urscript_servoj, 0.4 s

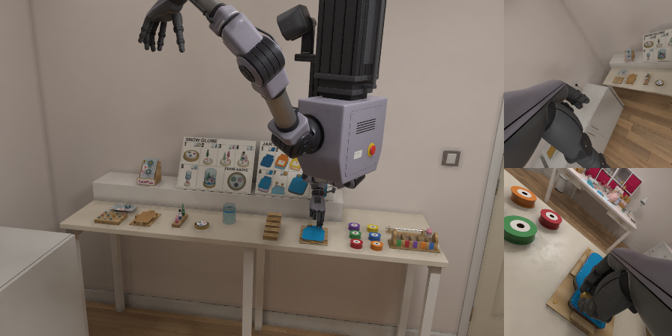R joints 16 28 58 51 -107 -140, 341 -452 900, 0 0 -100, -59 80 0, 9, tips 15 34 124, 21 57 125, 5 59 125, -12 43 56, -28 40 51. L joints 25 136 69 -43 93 166, 293 484 1753, 0 0 -100, -100 0 0, 96, tips 15 12 123, 26 -105 124, 5 -106 125, -16 -106 122, -40 -102 103. Torso joints 754. Base. Camera -720 1244 1783, 64 -71 -29, -74 -67 2
servoj([0.2798, 0.4882, 1.0103, 0.8854, -1.8623, -2.4507]) # right
rq_move(232) # right
set_thumb([0.015, 0.034, 0.124]) # right
set_index([0.021, 0.057, 0.125]) # right
set_middle([0.005, 0.059, 0.125]) # right
set_ring([-0.012, 0.043, 0.056]) # right
set_little([-0.028, 0.040, 0.051]) # right
servoj([0.4291, 2.3705, 1.2071, -0.7498, 1.6192, 2.8907]) # left
rq_move(0) # left
set_thumb([0.015, 0.012, 0.123]) # left
set_index([0.026, -0.105, 0.124]) # left
set_middle([0.005, -0.106, 0.125]) # left
set_ring([-0.016, -0.106, 0.122]) # left
set_little([-0.040, -0.102, 0.103]) # left
set_torso([0.754])
set_base([0.000, 0.000, 0.0000])

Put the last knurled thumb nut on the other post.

servoj([0.2831, 0.4852, 1.0006, 0.8796, -1.8562, -2.4565]) # right
rq_move(255) # right
set_thumb([0.017, 0.053, 0.117]) # right
set_index([0.020, 0.046, 0.121]) # right
set_middle([0.005, 0.050, 0.121]) # right
set_base([0.000, 0.000, 0.0003])
